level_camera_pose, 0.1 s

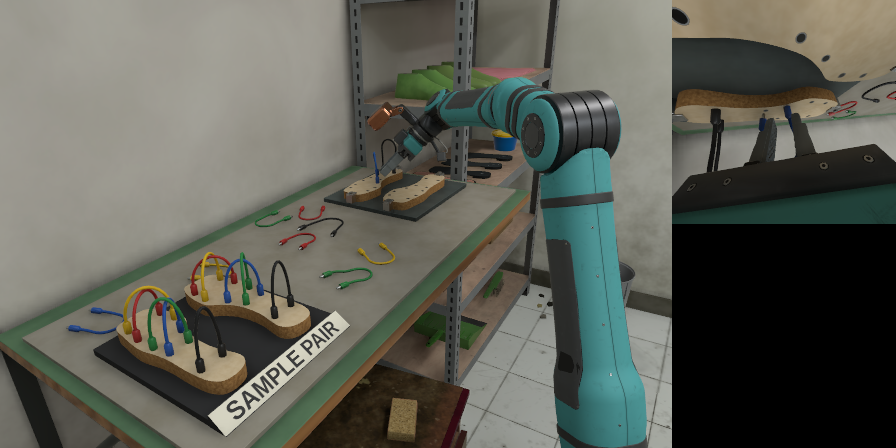R 112 414 1321, -70 71 8, -14 -3 -99, 22. Camera 490, -2 39 92, 100 6 0
R528603580430571508486497401022

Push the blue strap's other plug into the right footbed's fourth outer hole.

R530602582433572518464489407022
